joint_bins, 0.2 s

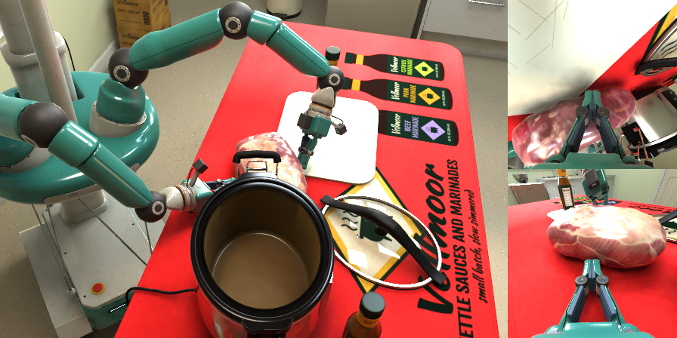R joints -27 71 85 91 49 33, 470 285 36, -8 96 -27, 100 9 0, 0. L joints 46 41 68 26 71 22, 501 486 39, 33 -55 -76, 91 -4 42, 0. Torso joints 404. Camera 1233 -159 970, -59 40 -70, 53 85 3

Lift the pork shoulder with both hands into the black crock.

125 129 127 131 125 127 1 125 120 147 130 117 125 0 128
